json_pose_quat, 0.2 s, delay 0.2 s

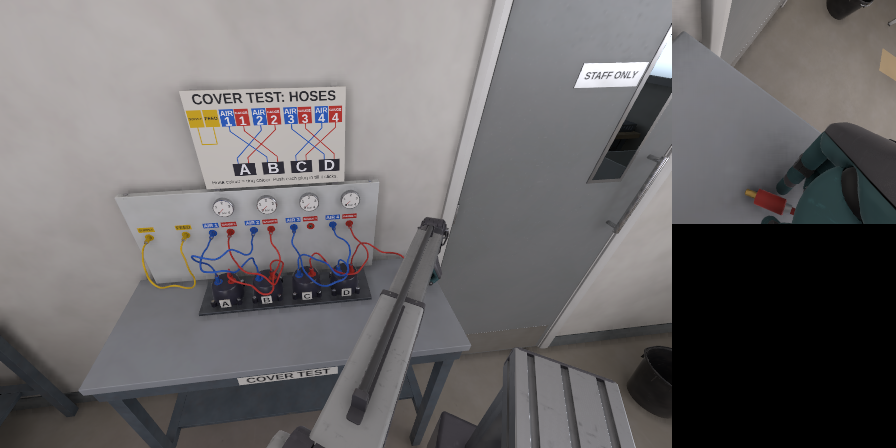R 61 -757 876, 47 36 -81, -78 -25 -57, 8, tips 15 28 122, 15 66 123, 7 36 87, -9 31 78, -18 33 70. Base. Head -64 35. Camera -10 89 1696, 35 -74 -58, -90 -43 0
{"arm": {"position": [0.061, -0.757, 0.876], "rotation": [0.296, -0.786, 0.535, -0.096], "gripper": 0.008, "thumb": [0.015, 0.028, 0.122], "index": [0.015, 0.066, 0.123], "middle": [0.007, 0.036, 0.087], "ring": [-0.009, 0.031, 0.078], "little": [-0.018, 0.033, 0.070]}, "base": [0.000, 0.000, 0.000], "head": [-1.123, 0.615]}

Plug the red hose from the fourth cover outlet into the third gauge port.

{"arm": {"position": [0.062, -0.755, 0.874], "rotation": [0.297, -0.786, 0.535, -0.095], "gripper": 0.007, "thumb": [0.015, 0.030, 0.122], "index": [0.015, 0.064, 0.122], "middle": [0.007, 0.036, 0.086], "little": [-0.018, 0.032, 0.070]}}
